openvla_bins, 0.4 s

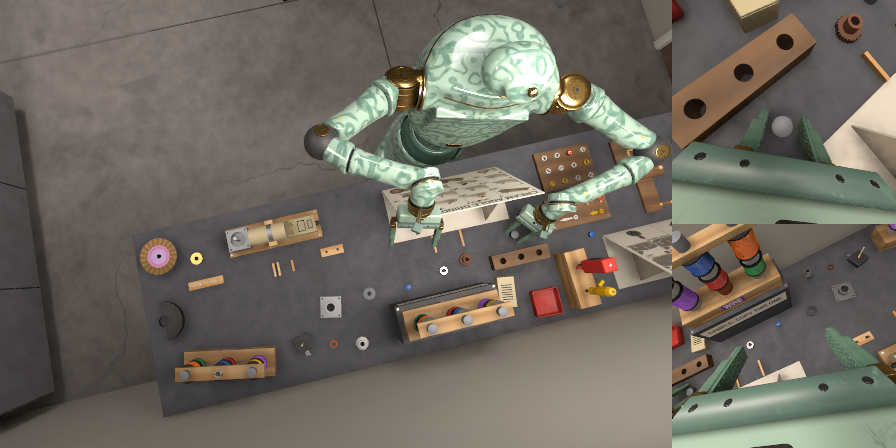R 219 50 1135, -2 72 69, -100 -2 0, 110. L 624 39 1396, -35 50 79, -77 -64 6, 43. Base. Camera 1405, 1 -12 -99

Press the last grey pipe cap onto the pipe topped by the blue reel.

128 128 128 128 128 128 255 128 129 128 128 128 128 1 128 128 128
